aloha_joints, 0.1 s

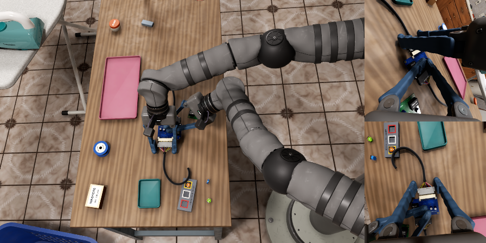R joints 78 3 -94 25 -92 86 -105, 698 -30 20, -5 41 -91, 99 12 0, 48. L joints 79 -21 -123 47 -162 87 133, 695 -104 21, 78 28 -56, 62 -53 59, 0. Camera 484 302 1027, 15 -39 -91, -98 -16 -10
[1.375, -0.362, -2.153, 0.826, -2.833, 1.512, 2.323, 0.00, 1.365, 0.049, -1.632, 0.437, -1.604, 1.495, -1.838, 0.39]

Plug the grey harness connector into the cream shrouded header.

[1.355, -0.361, -2.154, 0.812, -2.829, 1.497, 2.329, 0.00, 1.363, 0.042, -1.633, 0.408, -1.601, 1.506, -1.864, 0.31]
